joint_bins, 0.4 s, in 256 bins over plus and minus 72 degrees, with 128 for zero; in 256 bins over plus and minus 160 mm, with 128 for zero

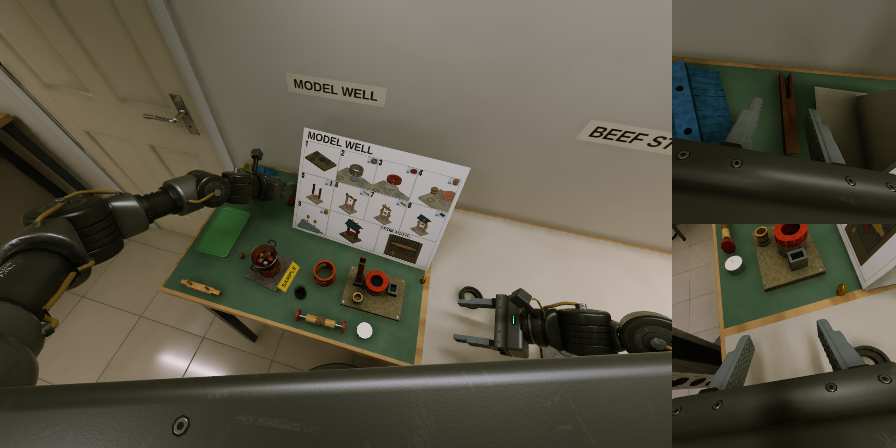R joints -37 63 -1 126 -38 -1 -150, 268 -298 77, 30 69 -66, 92 -39 0, 72. L joints 60 27 -89 69 -15 -15 -99, 718 132 68, 64 -44 -63, -52 -85 6, 48. Torso joints 874. Base. Camera 121 -3 708, 56 -3 -83, -5 -100 0

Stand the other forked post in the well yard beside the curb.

128 128 128 128 128 128 128 167 127 123 126 118 134 133 122 111 128 128 128 128
